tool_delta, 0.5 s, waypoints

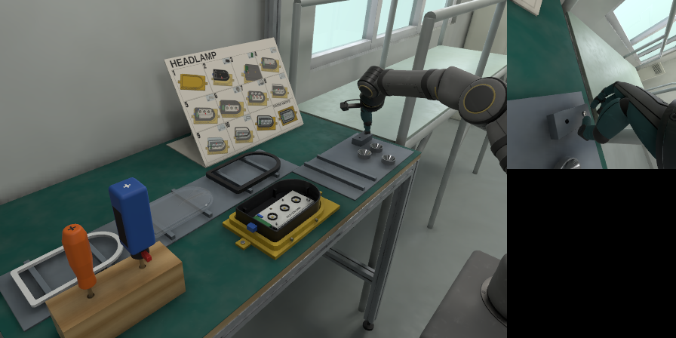R 352 478 1038, 17 99 -3, 20 0 98, 10, tips 14 23 91, 15 55 92, 6 36 62. Base. Camera 507, 0 51 86, 100 -1 0

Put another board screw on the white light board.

R502500512500500500501t500500500i500500500m500500500 B500500500
